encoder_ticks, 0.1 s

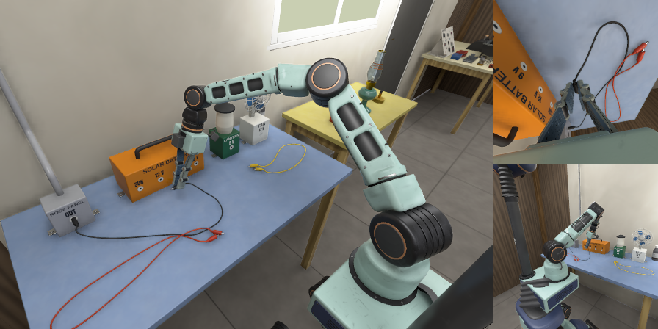R joints 17 55 50 75 -22 60 -68, 611 209 96, -3 34 -94, -100 -9 0, 11. Torso joints 238. Base. Camera -9 479 680, 59 -53 -61, -64 -77 6
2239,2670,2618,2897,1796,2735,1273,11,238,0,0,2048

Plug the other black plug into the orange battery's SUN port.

2220,2642,2590,2931,1810,2676,1383,0,238,0,0,2048
